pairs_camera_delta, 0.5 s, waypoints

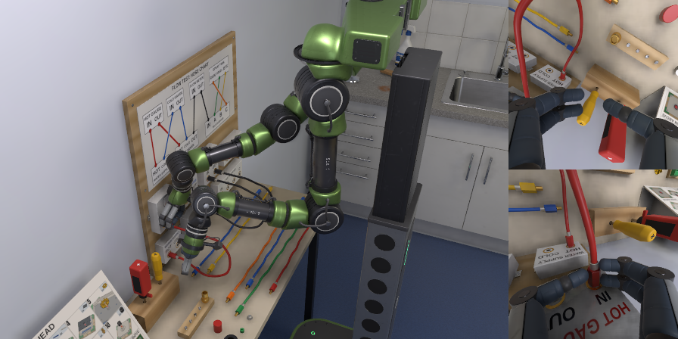R -274 187 1659, -33 92 23, -31 12 -94, 13, tips 0 -15 127, 12 15 130, -12 16 130. L -206 271 1531, -28 58 77, -9 78 -62, 24, tips 0 21 129, 12 -20 131, -12 -20 130. Base. Camera 2106, -1 -84 -54

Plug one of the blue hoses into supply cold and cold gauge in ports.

R: position x=+20 y=-25 z=+2 rotation rx=+0.3 ry=+0.0 rz=+0.9 grip=+12 thumb thumb_x=+0 thumb_y=-7 thumb_z=+2 index index_x=+0 index_y=+5 index_z=+0 middle middle_x=+0 middle_y=+4 middle_z=+0 | L: position x=+10 y=+7 z=-3 rotation rx=-0.9 ry=-1.3 rz=-1.6 grip=-1 thumb thumb_x=+0 thumb_y=+0 thumb_z=+0 index index_x=+0 index_y=+0 index_z=+0 middle middle_x=+0 middle_y=+0 middle_z=+0 | base forward=+0 left=+0 turn_left=+0.0
